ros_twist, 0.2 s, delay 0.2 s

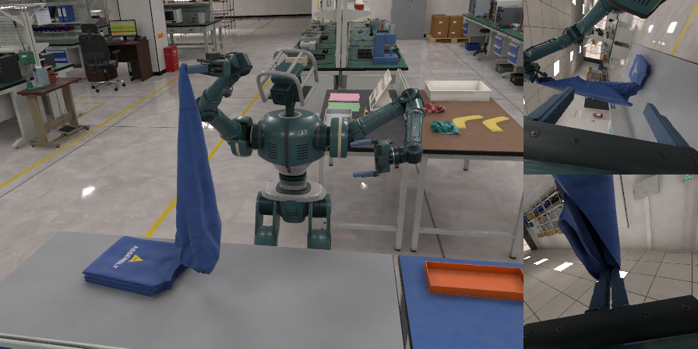R 595 -230 1623, 80 -60 8, 60 80 1, 5. L 328 276 1239, 11 -99 -11, 0 11 -99, 110. Base. Camera 1876 243 1875, -89 -18 -41, -18 98 -4

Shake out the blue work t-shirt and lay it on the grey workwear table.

right_twist: {linear: {x: 0.001, y: -0.001, z: -0.002}, angular: {x: 0.00, y: 0.00, z: 0.00}}
right_gripper: {position: 0.007}
left_twist: {linear: {x: 0.000, y: 0.000, z: 0.000}, angular: {x: 0.00, y: 0.00, z: 0.00}}
left_gripper: {position: 0.110}
cmd_vel: {linear: {x: 0.000, y: 0.000}, angular: {z: 0.00}}
